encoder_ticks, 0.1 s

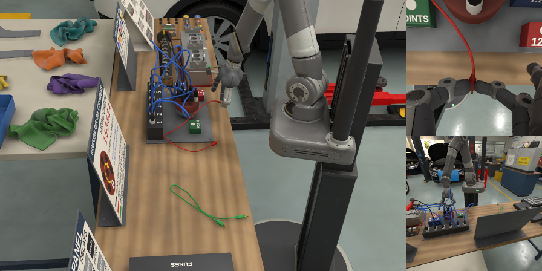R joints 26 15 -15 140 26 24 1, 369 -218 67, 18 1 -98, 22 -98 3, 4, tips 0 -17 159, 30 97 175, 0 10 161, -30 98 175. Torso joints 812. Base. Camera 198 1501 1171, 11 -79 -60, -99 -17 3
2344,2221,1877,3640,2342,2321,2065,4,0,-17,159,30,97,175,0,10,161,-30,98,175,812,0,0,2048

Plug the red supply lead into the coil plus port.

2469,2231,1924,3638,2565,2338,1783,0,0,-1,149,30,98,175,0,-14,144,-30,98,175,812,0,0,2048
